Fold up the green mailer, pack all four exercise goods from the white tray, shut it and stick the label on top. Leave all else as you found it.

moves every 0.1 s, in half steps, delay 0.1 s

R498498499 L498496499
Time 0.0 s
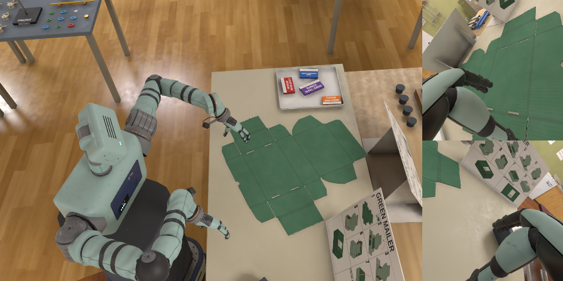C553 R465837399500600500592500462081t513490603i518589604m503590605e430762341 L488848507500600500408500538081t513510603i518411604m503410605e405810556

E490500
E466500
R496496499 E432499
E402498
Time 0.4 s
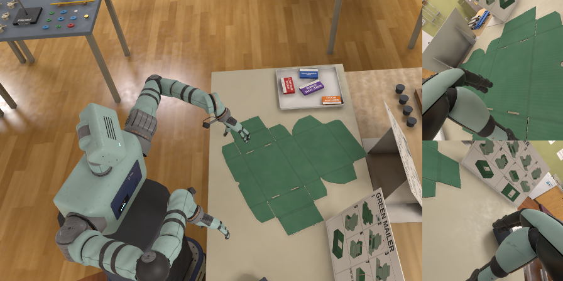C553 R465837399500600500592500462081t513490603i518589604m503590605e430762341 L488848507500600500408500538081t513510603i518411604m503410605e405810556

E384498
E383498
E399499
E431499
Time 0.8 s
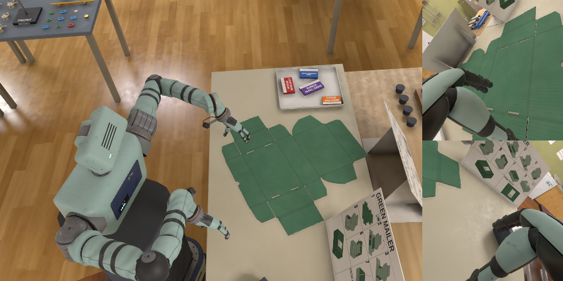C553 R465837399500600500592500462081t513490603i518589604m503590605e430762341 L488848507500600500408500538081t513510603i518411604m503410605e405810556

hold
hold
hold
hold
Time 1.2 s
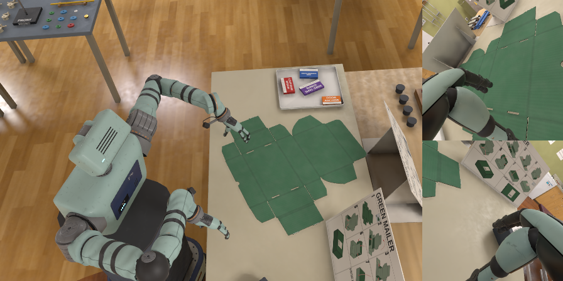C553 R465837399500600500592500462081t513490603i518589604m503590605e430762341 L488848507500600500408500538081t513510603i518411604m503410605e405810556

hold
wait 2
B500503503
B501512512
B503523524
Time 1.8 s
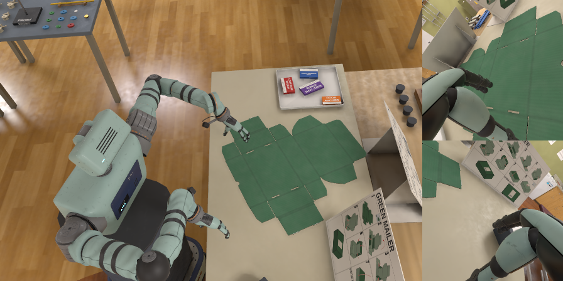C553 R465837400500600500593500462081t513490603i518589604m503590605e430762341 L488847508500600500407500538081t513510603i518411604m503410605e405810557

B504534535
B504544545
B504553553
B504559558
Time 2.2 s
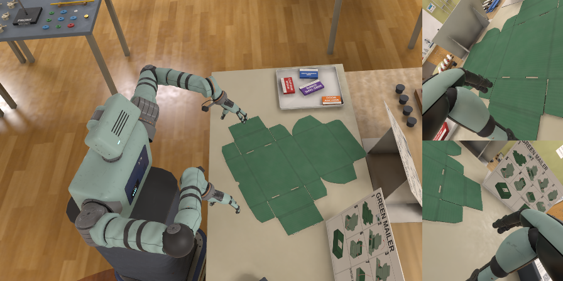C553 R476837427500600500596500474081t513490603i518589604m503590605e446762361 L486848537500600500404500526081t513510603i518411604m503410605e399810572

B504562562
B504563564
B504563564
B504560561
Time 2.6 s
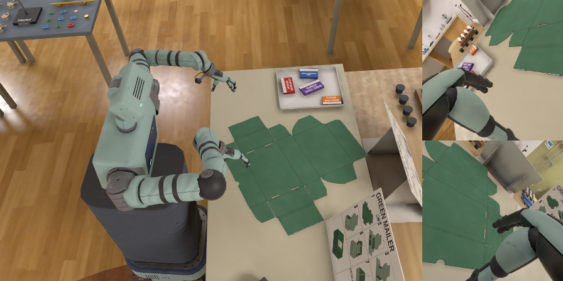C553 R487837473500600500600500493081t513490603i518589604m503590605e469762402 L475848583500600500400500507081t513510603i518411604m503410605e382810600

B504554556
B503547548
B503539539
B503528529
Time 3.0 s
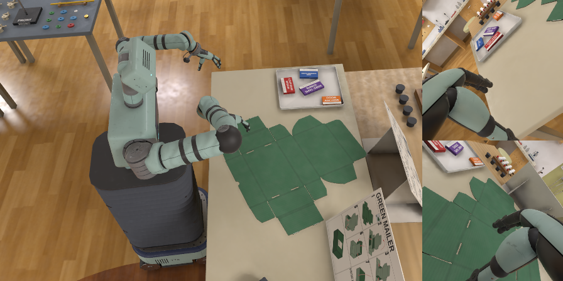C553 R488837513500600499600500509081t513490603i518589604m503590605e483762441 L458848620500600499400500491081t513510603i518411604m503410605e364810622

B502517517
hold
L499494492
hold
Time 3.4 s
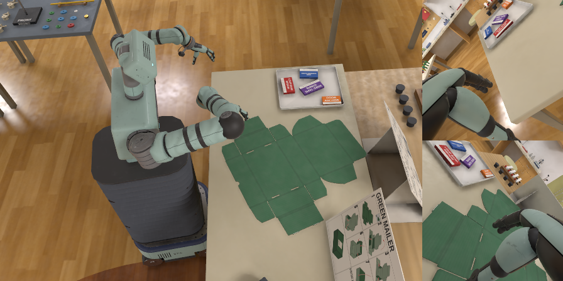C553 R487837523500600500599500513081t513490603i518589604m503590605e486762455 L453848629500600500401500487081t513510603i518411604m503411605e357810629

hold
hold
hold
hold
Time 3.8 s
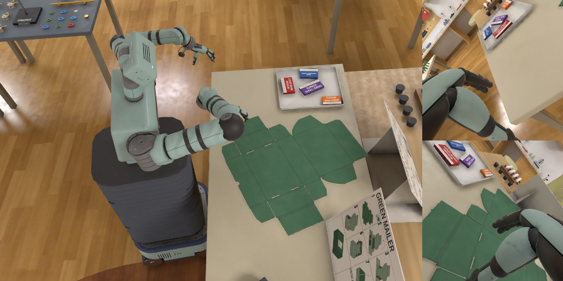C553 R487837523500600500599500513081t513490603i518589604m503590605e486762455 L453848628500600500401500487081t513510603i518411604m503410605e357810629

hold
hold
R496498497
R492502501501502506500
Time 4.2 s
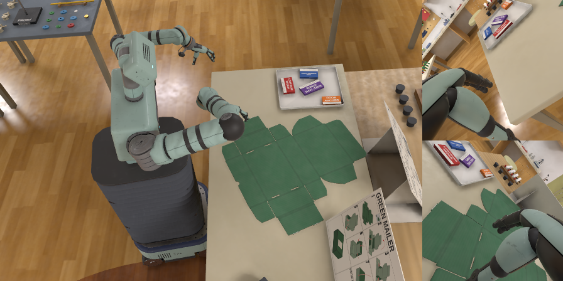C553 R487837523500600500599500513081t513490603i518589604m503590605e486762455 L453848628500600500401500487081t513510603i518411604m503410605e357810629

R484508502506504515500e503510494
R474514501509506525500e506520485
R464516501512508534500e509530477
R453514506516512543500e507530477
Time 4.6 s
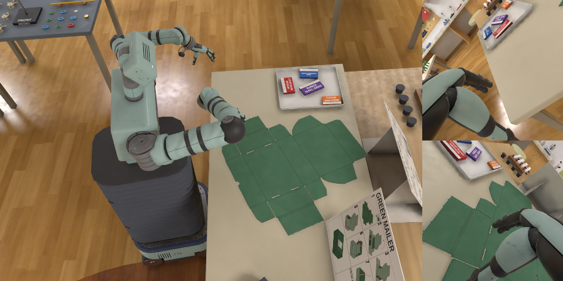C553 R482840524485599505598514510081t513490603i518589604m503590605e487765453 L453848628500600500401500487081t513510603i518411604m503410605e357810629

R444512511521518553500e508538469
R437504516526522562500e507546463
R435490522531526571500e506554454
R438472528536532577500e503560450
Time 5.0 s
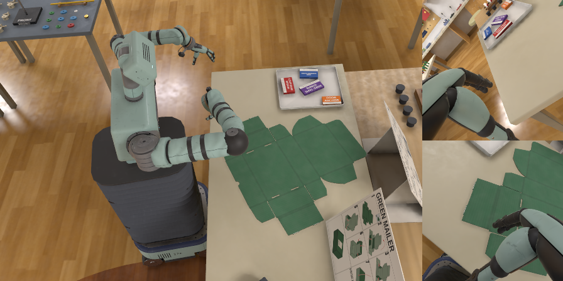C553 R469842528449582526585553502081t513490603i518589604m503590605e489773447 L453848628500600500401500487081t513510603i518411604m503410605e357810629

R449454534539540584500e499564445
R467434536542548590500e494566443
R493414535546556595500e486570438
R529400528547564599500e479572433
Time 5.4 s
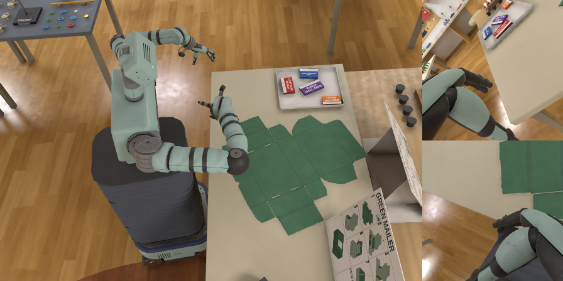C553 R459828537428525564536593504081t513490603i518589604m503590605e488786436 L453848628500600500401500487081t513510603i518411604m503410605e357810629

R569396513547570601500e471572432
R610406491544576605500e465572429
R646424463544582607500e457570428
R671450432542588609500e449566429
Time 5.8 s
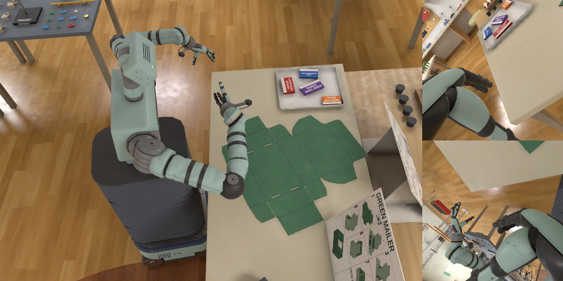C553 R479805539481459589471589535081t513490603i518589604m503590605e483799421 L453848628500600500401500487081t513510603i518411604m503410605e357810629

R683480399537590612500e443560432
R679512367537588614500
R659538340541586616500
R627556321545582619500e428540438
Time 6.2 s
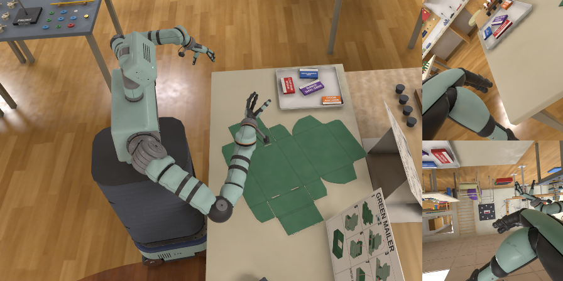C553 R522804514574463557455536582081t513490603i518589604m503590605e471811406 L453848628500600500401500487081t513510603i518411604m503410605e357810629

R587564316551578616500
R546566321556574612500
R510560332559570605500e428512450
R481552352558566597500e431508456
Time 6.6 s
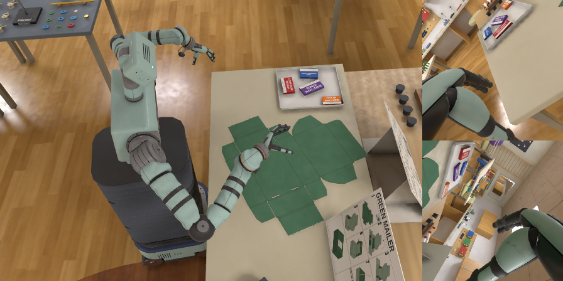C553 R539820473594533503504477597081t513490603i518589604m503590605e456816392 L453848628500600500401500487081t513510603i518411604m503410605e357810629

R460544374553560586500e436500463
R447534396546554575500e442494466
R439526415540550566500e451490473
R439518431532544559500e457488476
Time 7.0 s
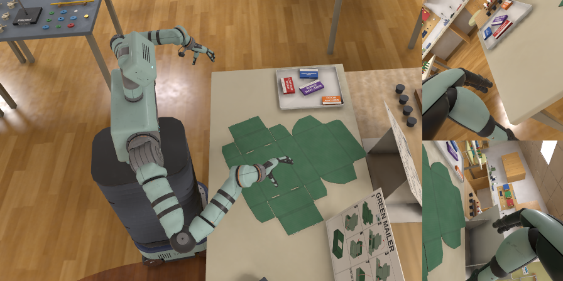C553 R529831447555583494562465570081t513490603i518589604m503590605e441815383 L453848628500600500401500487081t513510603i518411604m503411605e357810629

R440510448528538550500e464484481
R445506458521532541500e470484484
R454502470514524532500e478486487
R464498479511518524500e485488492
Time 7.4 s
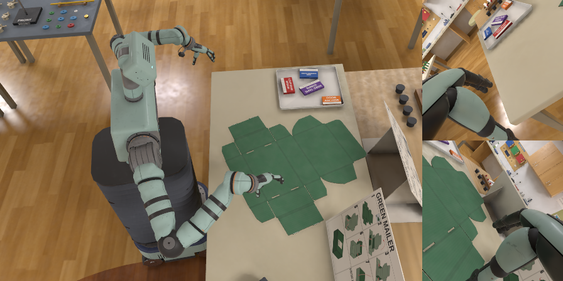C553 R515835436522598501587480544081t513490603i518589604m503590605e432813378 L453848628500600500401500487081t513510603i518411604m503410605e357810629

R476496487508512517500e491490495
R485498492503506510500
R492498497
R496496499500502500500
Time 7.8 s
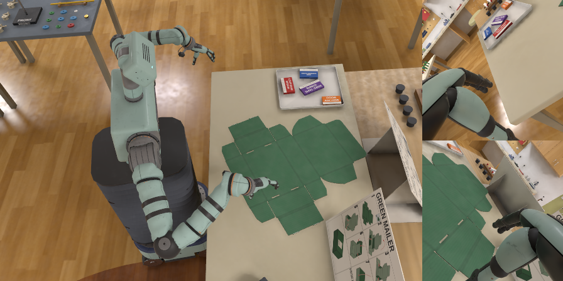C553 R510835434511599504592488537081t513490603i518589604m503590605e429811377 L453848628500600500401500487081t513510603i518411604m503410605e357810629

R498496500
hold
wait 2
R498496500
R496494499
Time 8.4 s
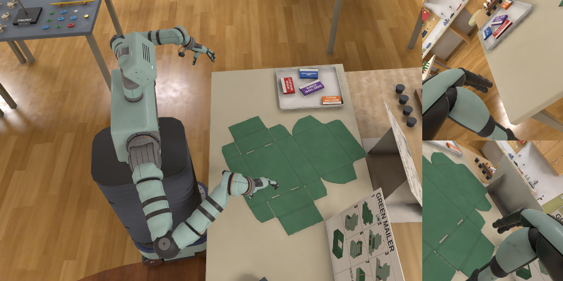C553 R510835434511599504593488536081t513490603i518589604m503590605e429810377 L453848628500600500401500487081t513510603i518411604m503410605e357810629

hold
hold
hold
R500504500e501488494 L498504500e499492504
R500520500500500502500e502470486 L498520500e501486508
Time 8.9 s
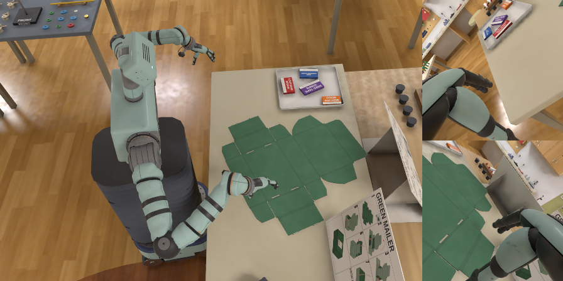C553 R510834434511599504593488536081t513490603i518589604m503590605e429810377 L453848628500600500401500487081t513510603i518411604m503410605e357810629

R500538500e504466484 L500536500500500502500e503492508
R500548498e502472488 L500546500e503502506
R500544500e503484492 L500542500e502510502
R498532500e503492494 L498532500e500514500
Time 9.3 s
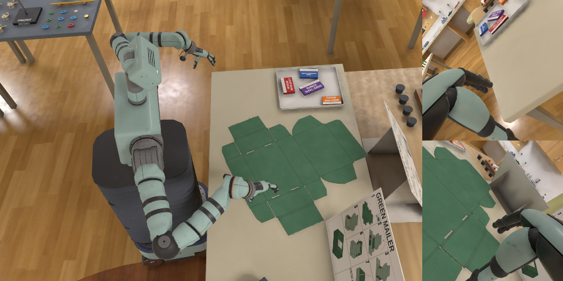C553 R511843434510599504593489536081t513490603i518589604m503590605e429804374 L453856628499600500401499487081t513510603i518411604m503410605e357808630

R496532499e503496496 L496534499e500518498
R496528499e504500499 L498530500e502518498
R496514499e500504500 L498516500500500498500e499510496
R496502499500500498500e498506500 Le496502497
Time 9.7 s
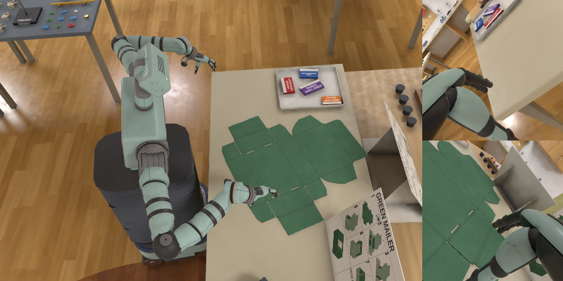C553 R510851434511599504593489536081t513490603i518589604m503590605e430803373 L453864628499600500401499487081t513510603i518411604m503410605e357812630

R498494500 L496496497
L498494500
hold
hold
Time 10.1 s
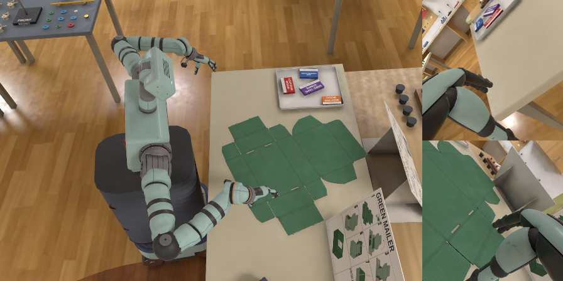C553 R510851434512599504593488536081t513490603i518589604m503590605e430804373 L453864628500600500401500487081t513510603i518411604m503411605e357812630

hold
Li499500500m500507500
Li497500500m500525495
Li496500500m501545478
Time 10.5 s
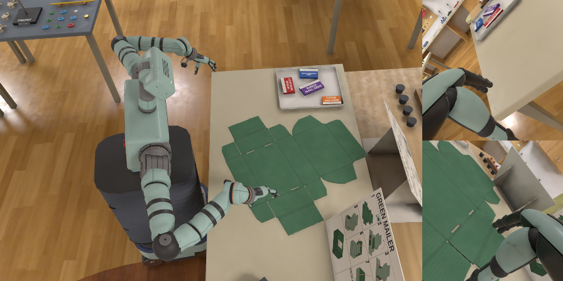C553 R510851434511599504593488536081t513490603i518589604m503590605e430804373 L453865628499600500401499487081t513510603i518411604m503411605e357812630

Li496500500m502545461
Lm501528463
Lm500510480
Lm501502492
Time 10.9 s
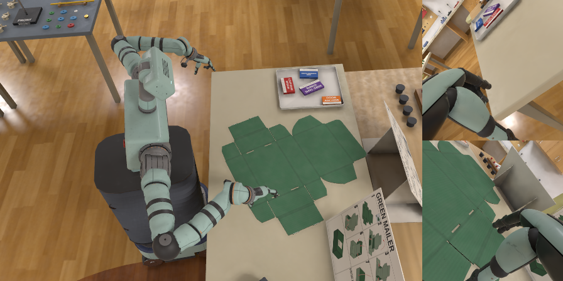C553 R510851434511599504593488536081t513490603i518589604m503590605e430804373 L453865628499600500401499487061t513510603i514412604m505461572e357812630

Lm500501496
hold
Le495542493
Le496582483
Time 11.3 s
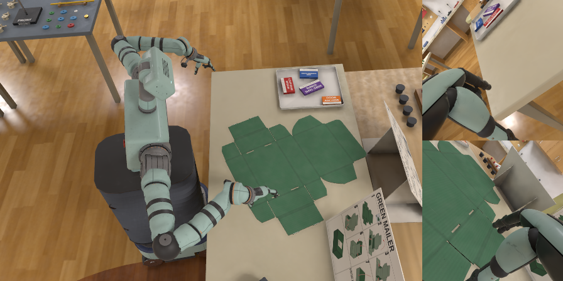C553 R510851434511599504593488536081t513490603i518589604m503590605e430804373 L453865628499600500401499487060t513511603i513412604m505463563e357812630

L498498500e501594478
Le509588477
Le515584476
Le512554483
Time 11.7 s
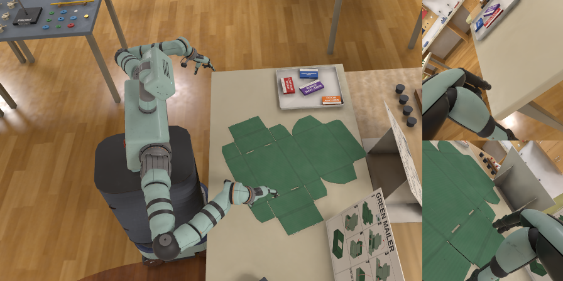C553 R510851434511599504593488536081t513490603i518589604m503590605e430804373 L453865628500600500401500487060t513511603i513412604m505464562e357831625

hold
hold
hold
R524506505 L530494470500496498500
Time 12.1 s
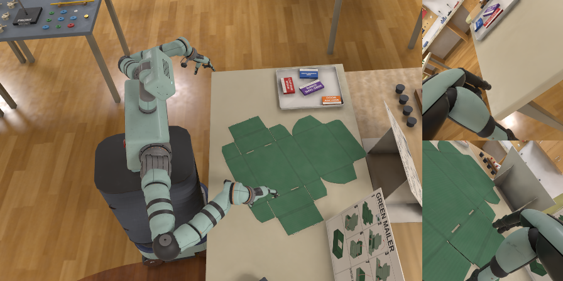C553 R510851434511599504593488536081t513490603i518589604m503590605e430804373 L453865628500600500401500487060t513511603i513412604m505464562e359838623

R551512509 L563490440501494496500
R563514508 L574490433501492496500e581498543
R563514510 L574488431501492496500e591498540
R559512512 L570486429501494494500
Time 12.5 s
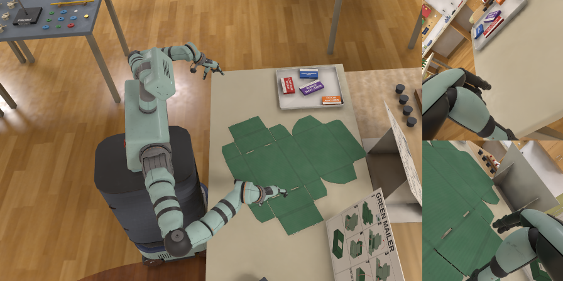C553 R521855436511599504593488536081t513490603i518589604m503590605e439804375 L466864616501600501402501482060t513511603i513412604m505464562e370837630

R557512512 L568486428501494494500
R559514512 L570488431501492494500e620494522
R561514514 L572488431501492494500e626506507
R561514514 L574488431499492496500e626518491
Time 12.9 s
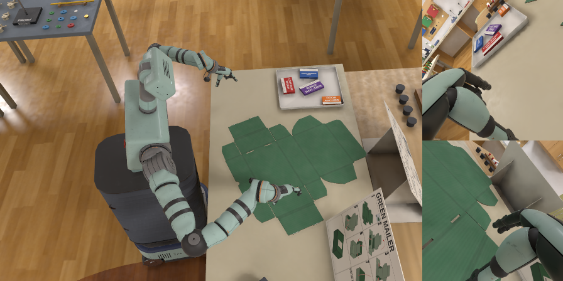C553 R535858438511599504593488536081t513490603i518589604m503590605e450817380 L482862600505600502403505476060t513511603i513412604m505464562e395835637

R561514512 L572486431499492496500e625528474
R559514512 L570486429499494494500e618532459
R559512512 L570488429501494494500e614530449
R559512512500498498500 L570488429501494494500e607526440
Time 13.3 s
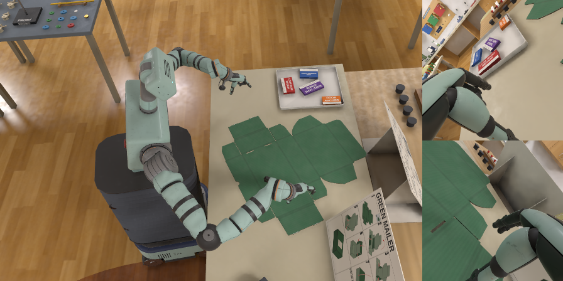C553 R549862441511599504593489536081t513490603i518589604m503590605e460826388 L499859585508600503405508471060t513511603i513412604m505464562e422840632

R559514512 L572488429499494494500
R559514512 L572492431499492496500
R559514512 L570498431501494496500
R559514514 L570508433501496496500
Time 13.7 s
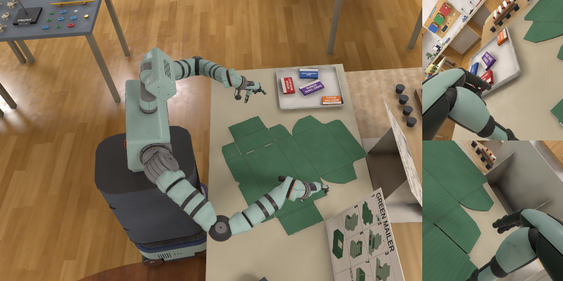C553 R563866443510599505592488537081t513490603i518589604m503590605e470830397 L515858570510599504407511465060t513511603i513412604m505464562e444844618

R559514514 L569522435
R553516511 L567534438
R543520512 L562540442
R523522509 L549544452499500496500
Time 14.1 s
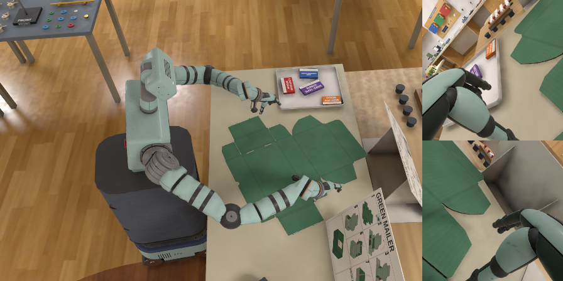C553 R575870446511599505592488537081t513490603i518589604m503590605e479832409 L531864556510599505407511464060t513511603i513412604m505464562e458845602

R505522505 L533546464
R496522503 L513542480
R492520503 L499538490
R485512504 L495522493e499504496
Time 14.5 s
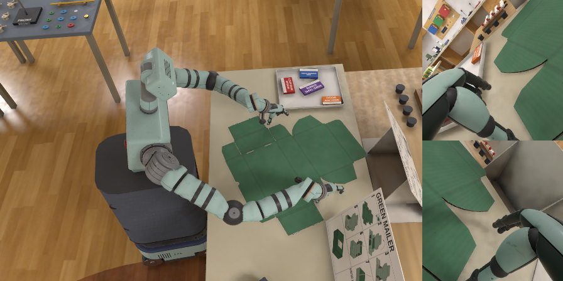C553 R577876446511599505592488537081t513490603i518589604m503590605e481834414 L538874549512599505408513464060t513511603i513412604m505464562e461847594

R477502505500502500500 L491506493500500500500e503498496
R472502498500506500500 L491500491500502500500
R467502488500508500500t503498500 L495498489500506500500
R456502480500514500500 L503498490500510500500
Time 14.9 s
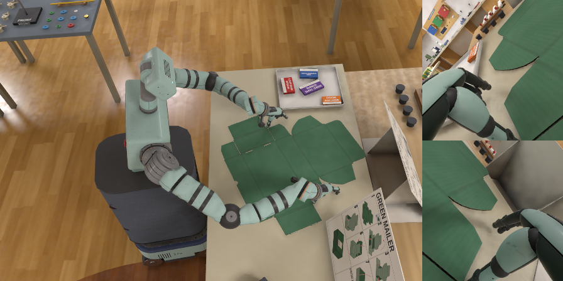C553 R573876446511599504593488534081t511492604i518589604m503590605e478835411 L537876547512599505407513465059t511509603i513412604m505464562e461848593

R445502472500518500500t503497499 L509498491500516500500
R439502472502520500500t503496499 L512498489500518500500t503501500
R439502472502520500500t503496499 L512496489498518498500t504500500
R439502474500520500500t503496499 L511496491498518498500t505499501
